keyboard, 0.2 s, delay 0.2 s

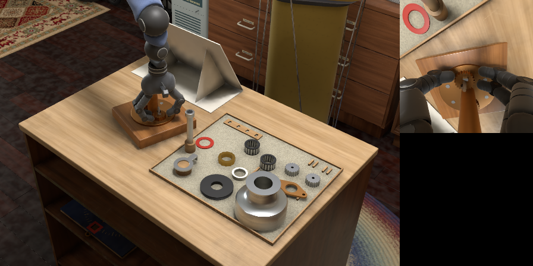R -132 1105 1483, -1 100 1, -95 -1 -30, 45, tips 0 -35 160, 15 32 160, -15 33 160. Base. Camera 1175, 0 62 78, 100 0 0

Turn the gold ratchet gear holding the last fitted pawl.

> d5 r6 s4 x1
